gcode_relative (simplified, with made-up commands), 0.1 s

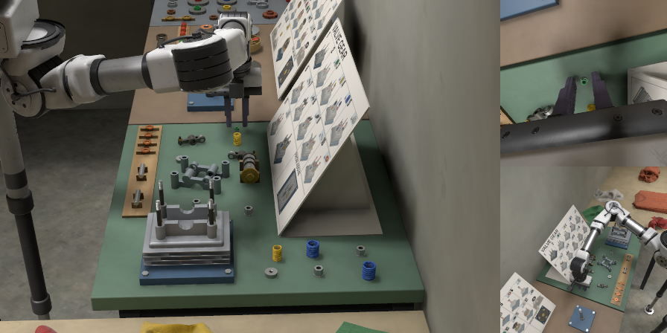R 617 218 24, 0 0 -100, 100 2 0, 25. Base. Camera 626 -1435 890, 1 86 -51, 100 -2 -1

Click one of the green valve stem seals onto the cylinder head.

G91 G1 X-0.1 Y0.1 Z-2.1
